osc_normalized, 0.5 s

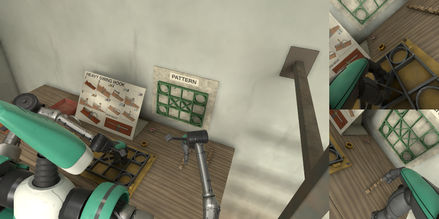R 489 -383 143, 0 0 -100, 97 24 0, 78, tips 15 0 124, 24 93 125, 6 94 125, -10 40 66, -22 39 59. L 449 -85 42, 0 -1 -100, -98 18 -1, 19, tips 14 -30 124, 23 -64 125, 6 -63 125, -10 -43 56, -22 -42 50. Base. Camera -197 -429 851, 80 18 -57, 26 -96 6

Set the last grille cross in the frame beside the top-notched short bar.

[0.000, 0.000, 0.000, 0.000, 0.000, 0.000, -0.65, 0.000, 0.000, 0.000, 0.000, 0.000, 0.000, 0.000, 0.000, 0.000, 0.000, 0.000, 0.000, 0.000, 0.000, 0.000, 0.001, -0.002, 0.167, 0.000, 0.000, 0.000, 0.51, 0.005, 0.017, 0.000, 0.006, -0.004, 0.000, 0.000, -0.006, 0.000, 0.001, 0.011, 0.036, 0.001, 0.013, 0.023, 0.000, 0.000, 0.000]
